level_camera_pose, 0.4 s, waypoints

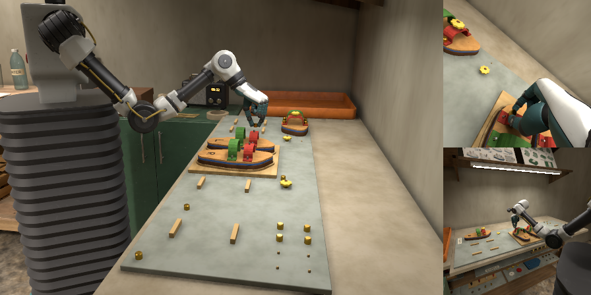R 110 323 1175, 0 100 0, 98 0 -18, 2, tips 16 34 124, 16 57 125, 7 45 63, -10 43 56, -22 42 51. Base. Camera 429, 0 33 94, 100 1 0
R528581544500600500598500482002t500500500i500500500m500500500r500500500l500500500 B500500500

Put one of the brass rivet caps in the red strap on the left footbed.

R527588544500600500598500482000t502513496i502488495l501499501
